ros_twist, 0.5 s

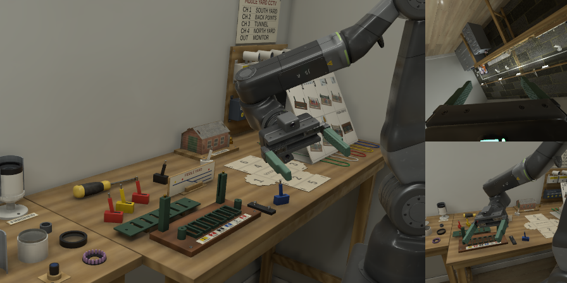R 239 231 225, -70 68 -20, -70 -62 35, 110. Base. Camera 104 1080 486, 36 -89 -28, -92 -39 8

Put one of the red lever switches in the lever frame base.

twist: {linear: {x: 0.066, y: -0.024, z: 0.011}, angular: {x: 0.03, y: -0.69, z: 0.13}}
gripper: {position: 0.110}
cmd_vel: {linear: {x: 0.000, y: 0.000}, angular: {z: 0.000}}
